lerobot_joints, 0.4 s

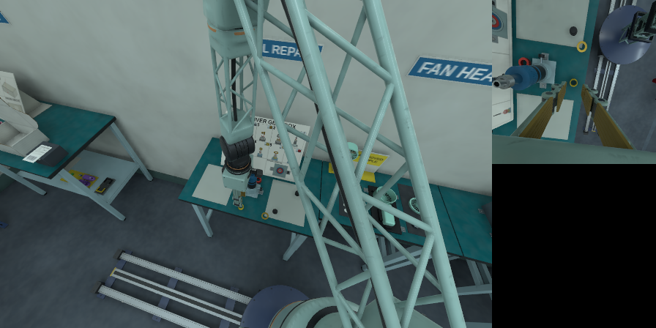R joints -43 44 134 -2 3 134, 425 373 101, -1 -1 -100, -100 -2 1, 42. Torso joints 225. Camera 51 232 864, 58 18 -79, 29 -96 0
{"j1.pos": -43.4, "j2.pos": 43.9, "j3.pos": 133.8, "j4.pos": -1.8, "j5.pos": 2.8, "j6.pos": 134.1, "grip.pos": 24, "t1.pos": 225.2}

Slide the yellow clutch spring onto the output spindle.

{"j1.pos": -43.3, "j2.pos": 48.9, "j3.pos": 133.6, "j4.pos": -0.1, "j5.pos": -2.4, "j6.pos": 132.4, "grip.pos": 24, "t1.pos": 225.3}
